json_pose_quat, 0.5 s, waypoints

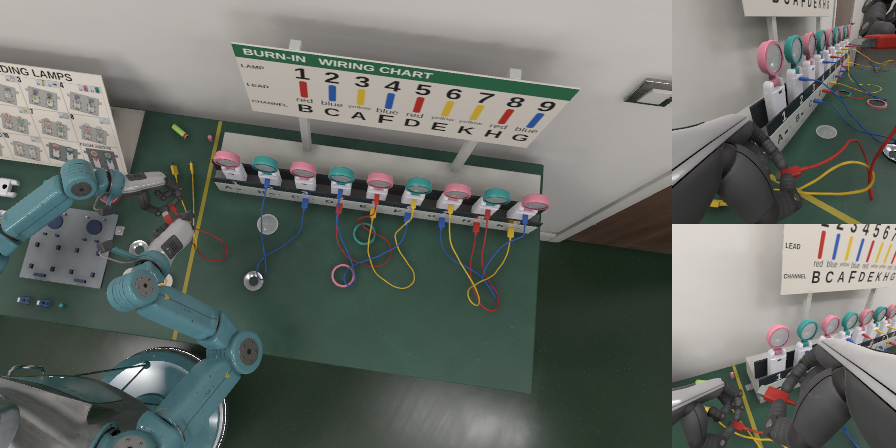R 534 -122 232, 40 45 -80, 75 -66 1, 5, tips 19 32 107, 18 59 108, 6 45 64. L 591 -67 107, -31 -48 -82, -85 53 1, 1, tips 18 -35 106, 18 -58 108, 6 -45 66. Base. Camera 349 -532 1357, 24 6 -97, 26 -97 1
{"right": {"position": [0.534, -0.122, 0.232], "rotation": [0.128, -0.864, -0.392, -0.289], "gripper": 0.005, "thumb": [0.019, 0.032, 0.107], "index": [0.018, 0.059, 0.108], "middle": [0.006, 0.045, 0.064]}, "left": {"position": [0.591, -0.067, 0.107], "rotation": [0.265, 0.462, -0.835, 0.141], "gripper": 0.001, "thumb": [0.018, -0.035, 0.106], "index": [0.018, -0.058, 0.108], "middle": [0.006, -0.045, 0.066]}, "base": [0.000, 0.000, 0.000]}

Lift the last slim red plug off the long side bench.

{"right": {"position": [0.588, -0.224, 0.181], "rotation": [0.050, -0.931, -0.188, -0.309], "gripper": 0.001, "thumb": [0.019, 0.036, 0.105], "index": [0.019, 0.054, 0.105]}, "left": {"position": [0.564, -0.099, 0.104], "rotation": [0.295, 0.397, -0.859, 0.132], "gripper": 0.000, "thumb": [0.018, -0.038, 0.105], "index": [0.018, -0.055, 0.106]}}
